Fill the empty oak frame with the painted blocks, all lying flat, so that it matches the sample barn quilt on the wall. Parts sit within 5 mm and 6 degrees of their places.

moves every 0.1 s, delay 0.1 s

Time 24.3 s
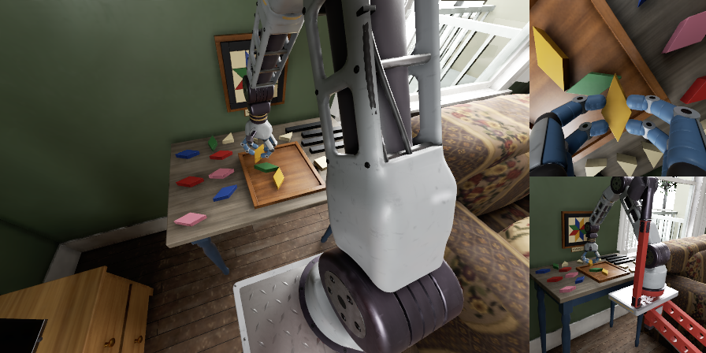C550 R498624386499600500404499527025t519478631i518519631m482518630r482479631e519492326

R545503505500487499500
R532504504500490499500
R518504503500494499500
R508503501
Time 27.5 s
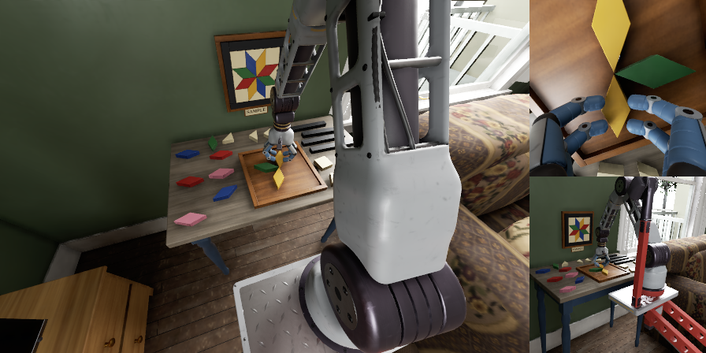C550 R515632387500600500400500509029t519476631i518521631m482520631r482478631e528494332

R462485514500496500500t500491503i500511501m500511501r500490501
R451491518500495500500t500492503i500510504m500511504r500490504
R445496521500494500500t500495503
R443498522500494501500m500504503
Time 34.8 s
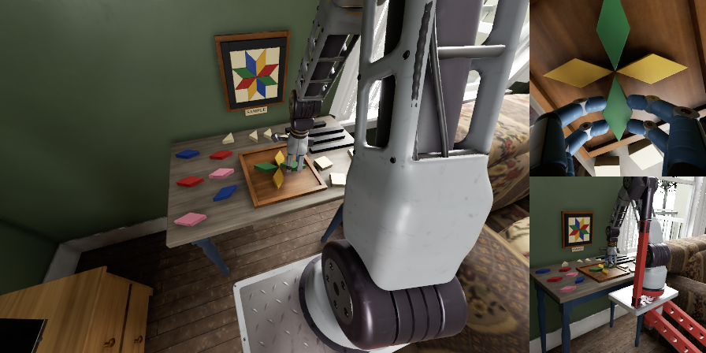C550 R528629373499600500510500599025t518479631i518519631m482520632r482480631e535487323

R500511500
R500508500
R500505500
hold
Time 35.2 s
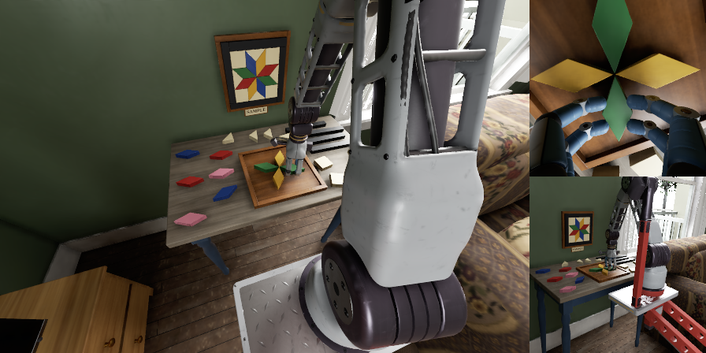C550 R528634373499600501510500599025t518479631i518519631m482520632r482480631e535489327

hold
R500501500t501507496i499488494m499488494r499513494
R500500500t500500501i500499500m500499500r500501500
Rt500499500i500501500m500501500r500499500
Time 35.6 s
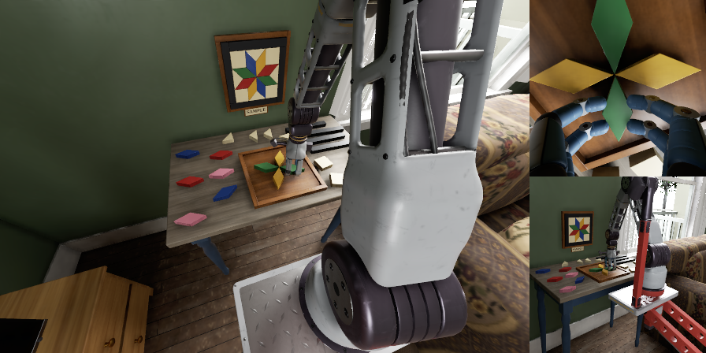C550 R528634373500600501510499599024t518479631i518519632m482519631r482480631e535489327

R500499500
R499496499t500498500i500502500m500502500r500499500
R496491498500498500500t500498500i500503500m500503500r500498500
R487486494500495500500t500495500i500506500m500506500r500495500
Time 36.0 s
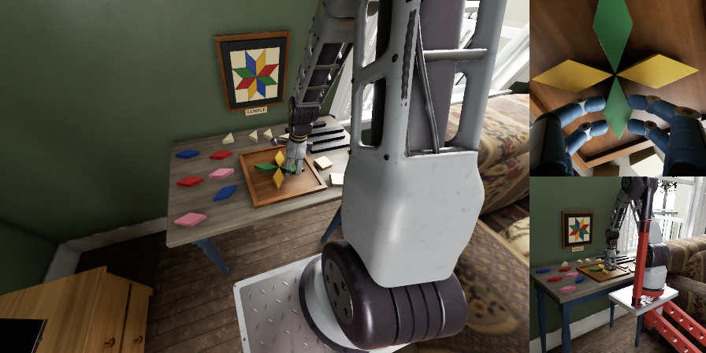C550 R528633373499600500510500600027t518477631i518521632m482521632r482479631e535489326

R476482490500491500500t500492501i500509499m500509499r500492500
R462484484500486500500t500490502i500511500m500511500r500490501
R451490480500482500500t501491504i500511504m500510504r500489504
R445496476499480500500t501495502i500507504m500507504
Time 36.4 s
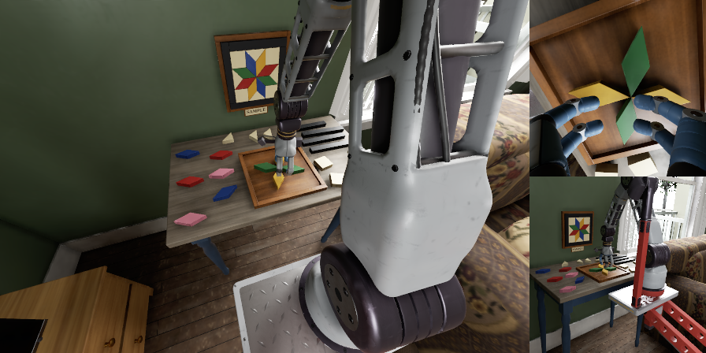C550 R515626367500600501493499600046t518468633i518530631m482530631r482470632e530485318

R443499475499480500500r500496503
R442500475500479500500
R442500475500479501500
R444501476499480501500
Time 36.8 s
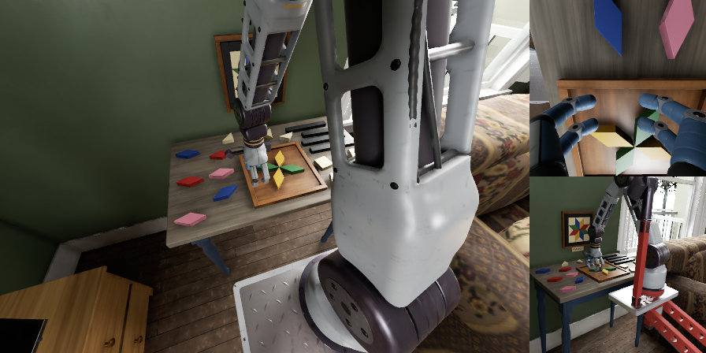C550 R490625356501600501462500593054t519465634i518535635m482535635r482465635e518484312

R448503477499481501500t500500501
R457505481500484501500
R468505487500488501500
R482504493500493500500
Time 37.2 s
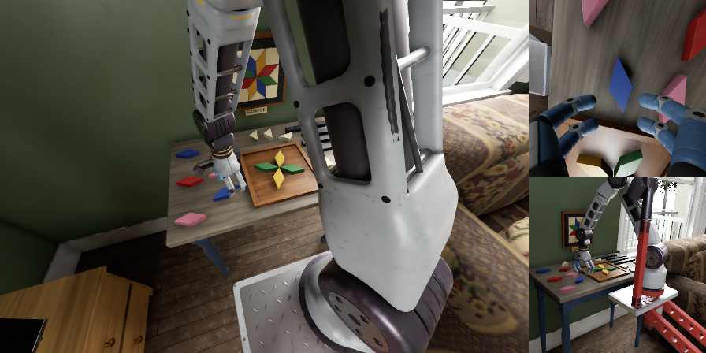C550 R470627346500600501439500579054t519465635i518535635m482535635r482465635e506485308

R492503497
hold
hold
hold
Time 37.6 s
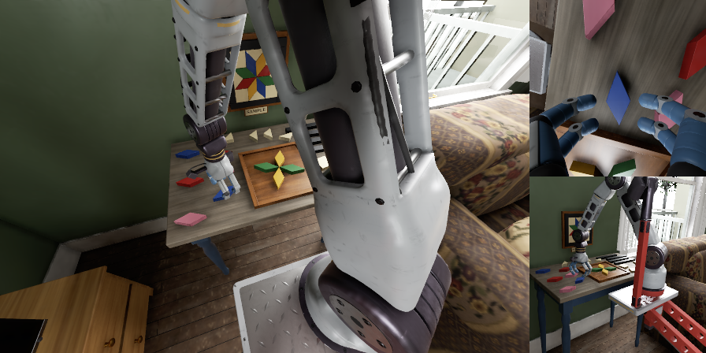C550 R466628345500600501436500577054t519465635i518535635m482535635r482465635e503487307

hold
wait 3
R500502500500499500500t500503495i500496495m500496495r500503495
R499505500t500505495i500495495m500495495r500505495
R499510500i500495496m500495496
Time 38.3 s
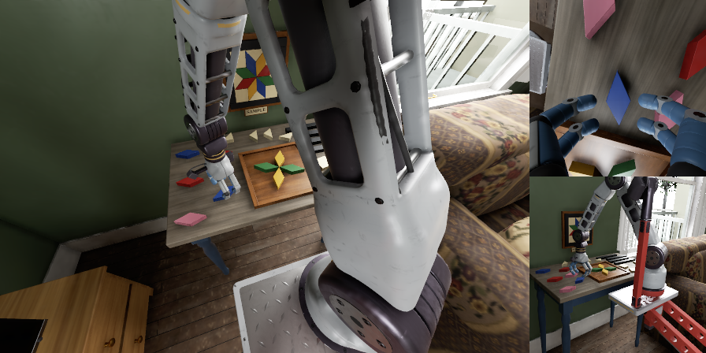C550 R466628345500600501436500576050t519467633i518533633m482533633r482467633e503487308

R499513500500499500500i500496499m500496499r500505499
R500514500i500495500m500495500r500505500
R500514500i500495500m500495500r500505500
R500511500t500502500i500495500m500495500r500505500
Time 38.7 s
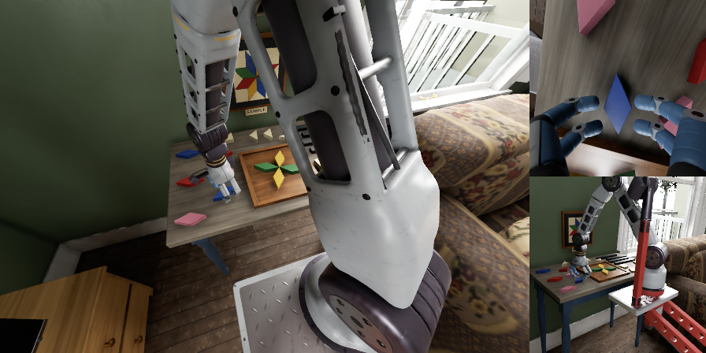C550 R466634345500600500435500576042t519470630i518528631m482528631r482472631e500490310

R500506500t500504500i500495500m500495500r500505500
R500503500t500506500i500495500m500495500r500505500
Ri500495500m500495500r500505500
Rt500504500i500495500m500495500r500505500
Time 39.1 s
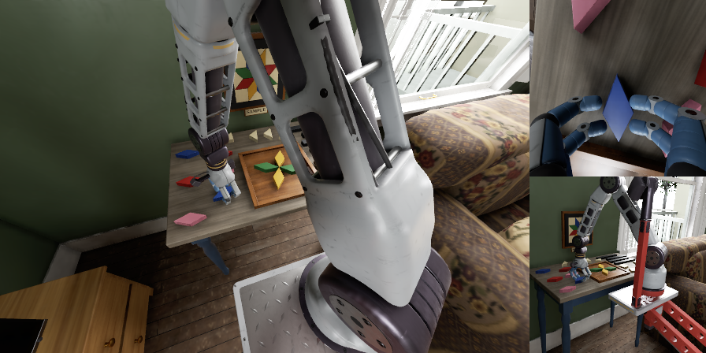C550 R466637345500600500435500576031t519475630i518522630m482522630r482478631e498492312

Rt500503500i500495500m500495500r500505500
Rt500504500i500498500m500495500r500501500
Rt500504501i500501500m500501500r500500499
R500500499t499500500i500499499m500499499r500502499
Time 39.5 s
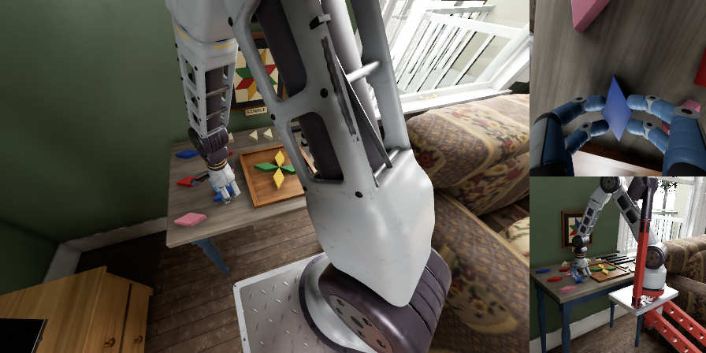C550 R466636345500600501435500576025t519478630i518519631m482519631r482480631e498491312

R500496499t500504498i500490496m500491496r500510496
R500491500t500509495i500483491m500483491r500516492
R502482502500502501500
R504476505500505501500t500510495r500518491
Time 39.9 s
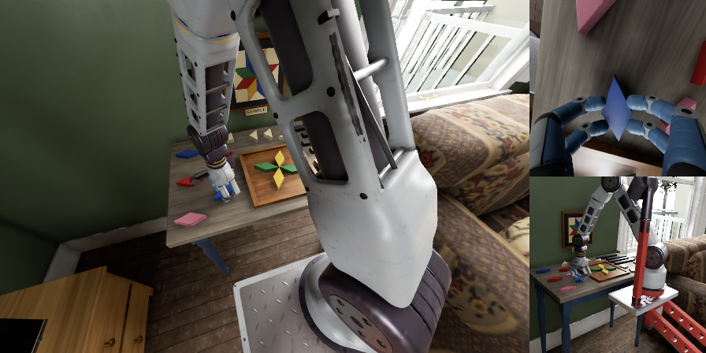C550 R466634345500600500435500576025t519478631i518519631m482519631r482479631e499490311

R513476512499513500500t500510494
R522481521499524500500i500483491m500483491r500518490
R533489531500535500500r500519490
R540496538500544499500t499511494i500482490m500482490r500520489
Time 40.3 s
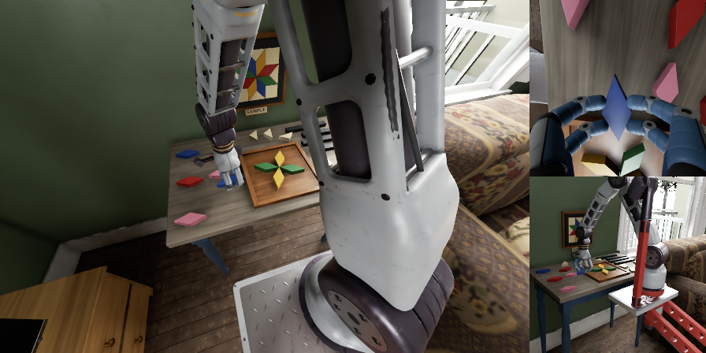C550 R473624352499600500458500591024t519479631i518519631m482519631r482479631e507485309

R544500542500549499500t499512493i500480488m500480488r500522487
R546500543500550500500t499513493i500479488m500479488r500523487
R546501543500549500500
R543502540500546499500t500514492
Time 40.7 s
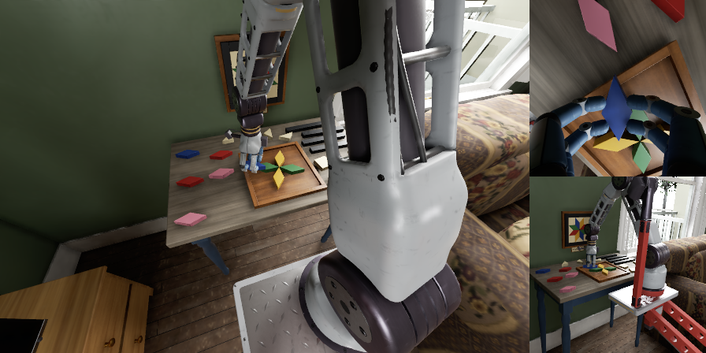C550 R492624371499600500530501595025t518478631i518519631m482519631r482480631e517487317

R535504533500538499500
R526504525501528499500
R515504514501516499500
R506503505500507500500
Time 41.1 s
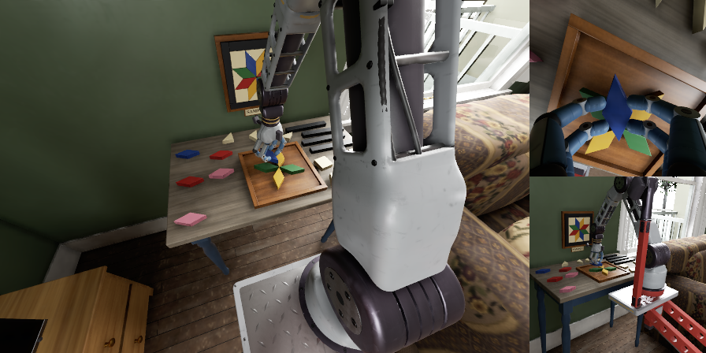C550 R506626384500600500574500568025t518478631i518519631m482519631r482480631e524490326

R501501502500502500500
hold
hold
hold
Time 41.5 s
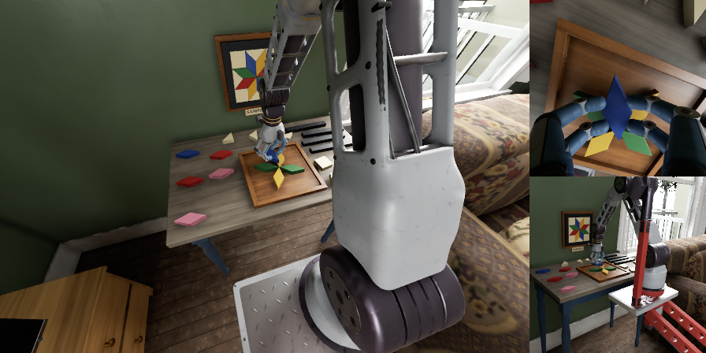C550 R507626385500600500576500565025t518478631i518519631m482519631r482480631e525491327

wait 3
R500502500500501500500
R499504500500502500500
R498507500500502500500
R498509501500502500500
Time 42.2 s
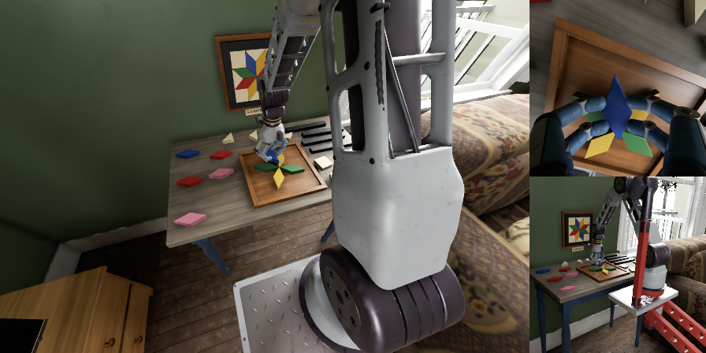C550 R507627385500600500577500564025t518478631i518519631m482519631r482480631e524492328

R500511501500502500500
R501510500
R502507498
R502503497i499479489r499523486
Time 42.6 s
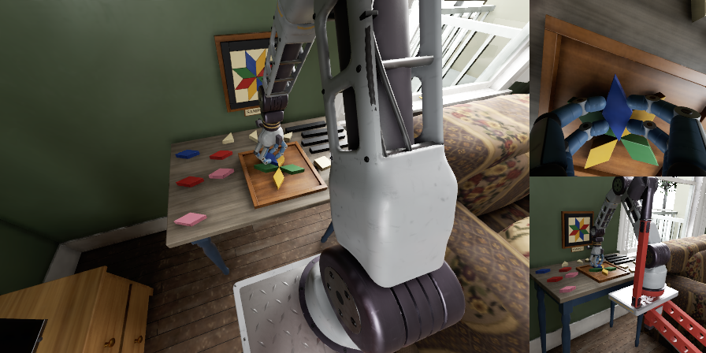C550 R506631385500600500578500562025t518478631i518519631m482519631r482480631e523494330

R502501497
R501501498
R501501499
hold
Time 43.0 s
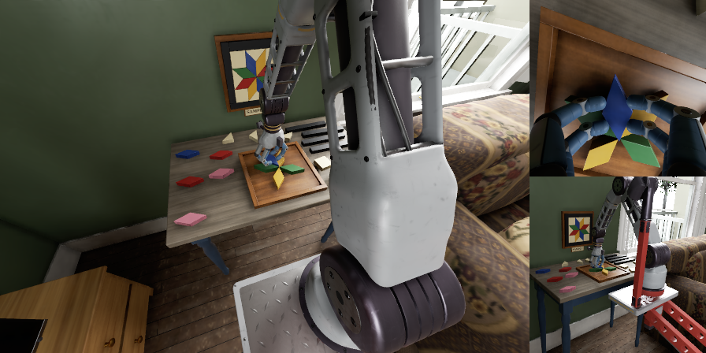C550 R507632384500600500578500562025t518478631i518519631m482519631r482480631e524494330

hold
R500501500
hold
R500500500
Rt501511494i499483492m499483491r499518490
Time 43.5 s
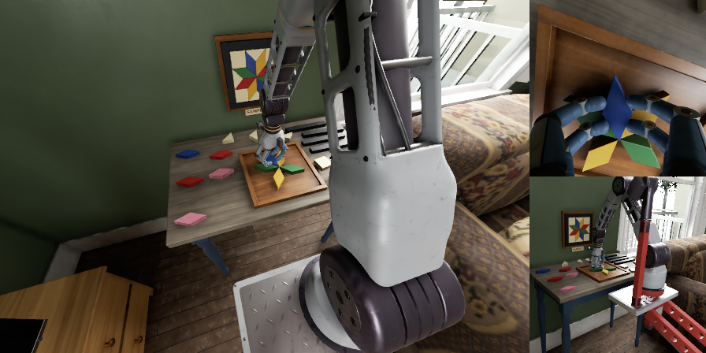C550 R507633384500600500578500562025t518478631i518519631m482519631r482480631e524494331

Rt500504498i500494498m500494498r500507497
R500499500t500499500i500500501m500500501r500500501
R500498500i500501500m500501500r500499500
R500498500t500498500
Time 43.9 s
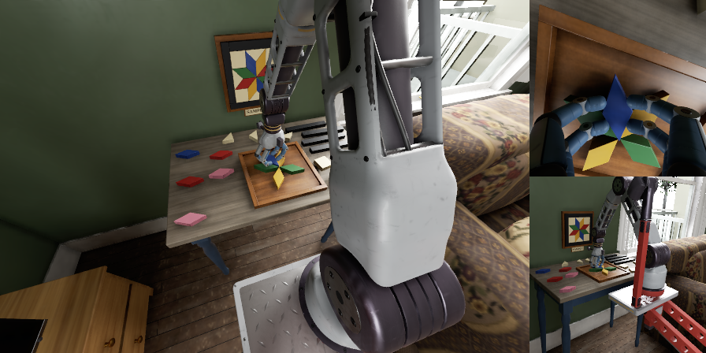C550 R507632384500600500578500562025t518478631i518520632m482519632r482480632e524494330

R499496500500499500500t500498500i500502499m500502499r500498499
R495493501500497500500t500496500i500506499m500506499r500495499
R485488503500491500500t500493500i500508499m500509499r500492499
R474485506500482500500t500491502i500511500m500511500r500490500
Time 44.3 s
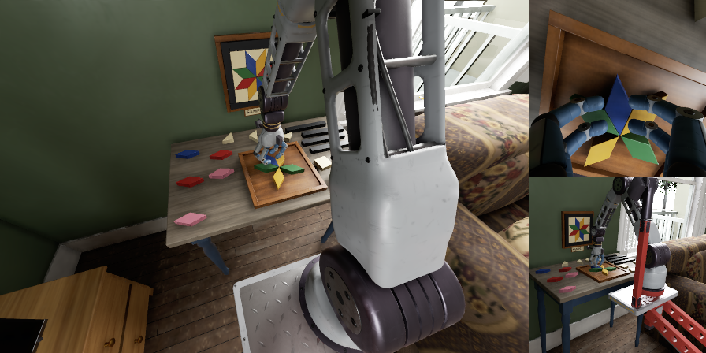C550 R505630384500600500576500565032t518475631i518523631m482523631r482477631e524493329

R459488509500473500500t500490506i500511505m500511505r500489505
R448494511500465500500t500494504
R441499513500461500500
R439500514500460500500
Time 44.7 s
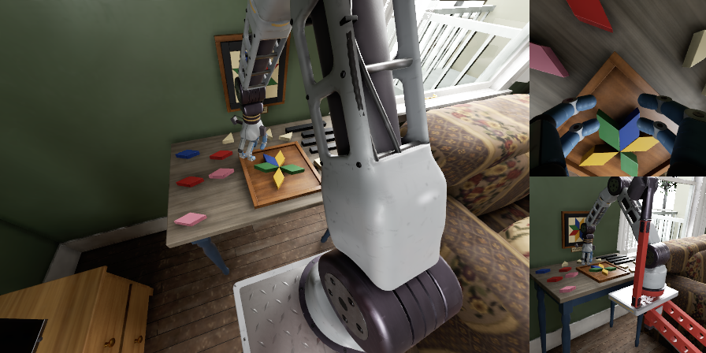C550 R486625388500600500540500592054t518465635i518535635m482535635r482465635e516494328

R439501513500460501500
R443502512500462501500
R454504510501469501500
R466505508501477501500
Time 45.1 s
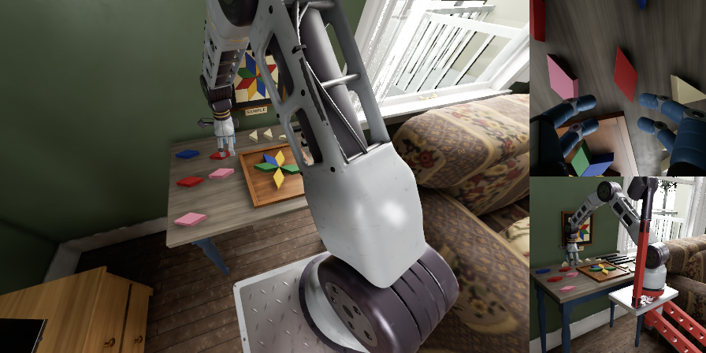C550 R461626393500600500483500599054t518465635i518535636m482535636r482465635e502503332

R481504505500487500500
R491503502500495500500
hold
hold
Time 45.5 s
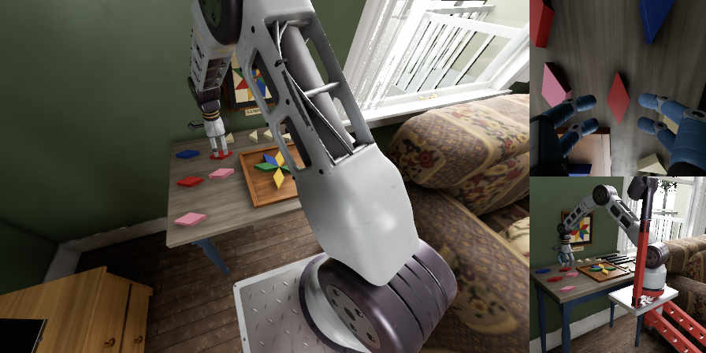C550 R453628395500600500466500594054t518465635i518535636m482535636r482465635e496508333

hold
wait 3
R500500500500499500500
hold
hold
